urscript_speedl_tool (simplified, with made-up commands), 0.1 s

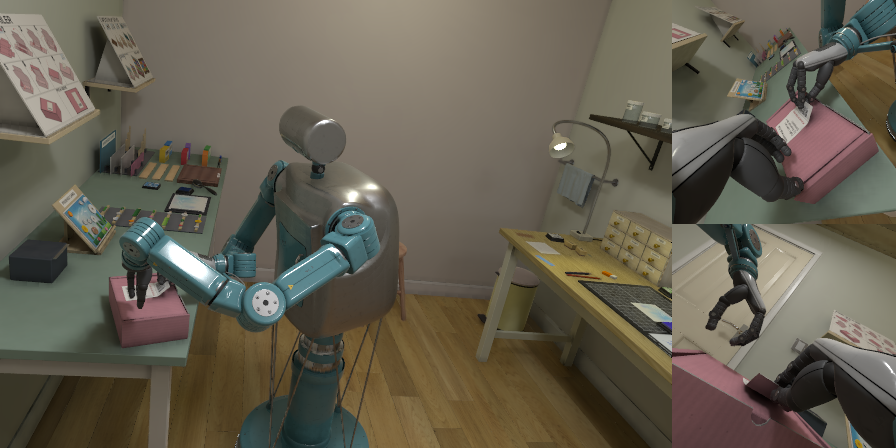R -352 674 1226, -71 57 -41, -57 -81 -14, 0, tips 15 40 124, 21 49 125, 4 52 126. L -366 645 1080, 0 100 0, 48 0 -88, 34, tips 15 -22 124, 21 -71 125, 5 -71 125. Base. Camera 1570, 5 34 94, 99 -16 0

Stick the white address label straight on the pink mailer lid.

right: speedl(in_tool([0.000, 0.000, 0.000, 0.00, 0.00, 0.00]), a=5)
right: rq_move(255)
right: set_thumb([0.000, 0.000, 0.000])
right: set_index([0.000, 0.000, 0.000])
right: set_middle([0.000, 0.000, 0.000])
left: speedl(in_tool([0.000, 0.000, 0.000, 0.00, 0.00, 0.00]), a=5)
left: rq_move(166)
left: set_thumb([0.000, 0.000, 0.000])
left: set_index([0.000, 0.000, 0.000])
left: set_middle([0.000, 0.000, 0.000])
set_base([0.000, 0.000, 0.00])
